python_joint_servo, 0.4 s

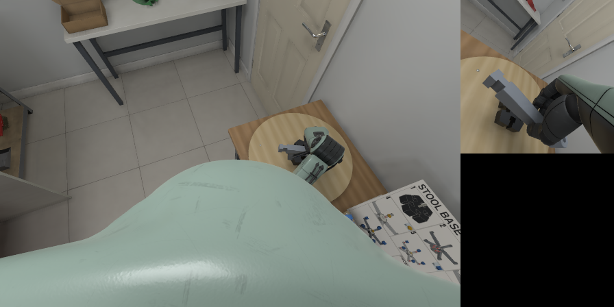R joints 41 3 115 13 -81 -42, 490 -294 951, -1 -26 -97, 100 -3 0, 20, tips 20 35 148, 30 73 150, 8 74 149, -14 52 68. Torso joints 737. Base. Head 4 64. Camera 95 4 1696, 43 3 -90, 7 -100 0
arm.servo_j([0.714, 0.061, 2.013, 0.221, -1.418, -0.727])
arm.gripper.move(0.020)
arm.move_thumb(0.020, 0.035, 0.148)
arm.move_index(0.030, 0.073, 0.150)
arm.move_middle(0.008, 0.074, 0.149)
arm.move_ring(-0.014, 0.052, 0.068)
torso.move(0.737)
base.move(0.000, 0.000, 0.000)
head.move(0.069, 1.122)

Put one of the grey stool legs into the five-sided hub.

arm.servo_j([0.719, 0.057, 2.021, 0.226, -1.421, -0.729])
arm.gripper.move(0.005)
arm.move_thumb(0.023, 0.065, 0.138)
arm.move_index(0.028, 0.056, 0.143)
arm.move_middle(0.007, 0.061, 0.143)
base.move(0.044, 0.000, 0.000)
